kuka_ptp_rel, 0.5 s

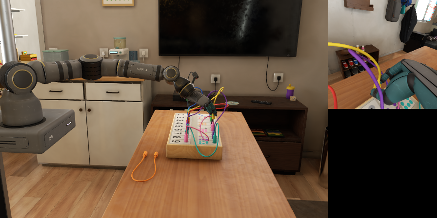R joints -47 85 -77 51 54 37 83, 734 155 142, 52 30 -80, 50 -87 0, 2, tips 16 28 104, 17 48 106, 6 38 53. Torso joints 576. Base. Camera 664 -977 465, -10 96 -26, 99 10 0

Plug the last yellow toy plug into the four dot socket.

PTP_REL {A1 1.09, A2 2.97, A3 0.51, A4 -2.11, A5 -0.62, A6 -1.49, A7 2.75}
GRIP(0.0)
SET_thumb({thumb_x -4.8, thumb_y 0.5, thumb_z 0.9})
SET_index({index_x -0.5, index_y 1.5, index_z 0.9})
